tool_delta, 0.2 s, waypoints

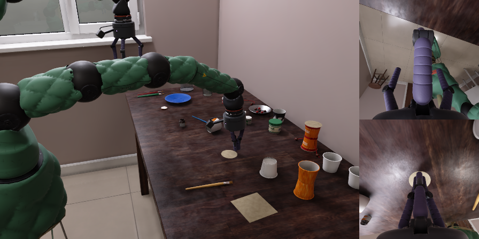R 207 593 1002, 11 99 0, 45 -5 -89, 2. L -214 276 1155, 0 100 0, 86 0 -50, 102. Camera 624, -1 42 91, 100 3 0

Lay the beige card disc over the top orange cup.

R499500507500500500498 L500500500500500500500
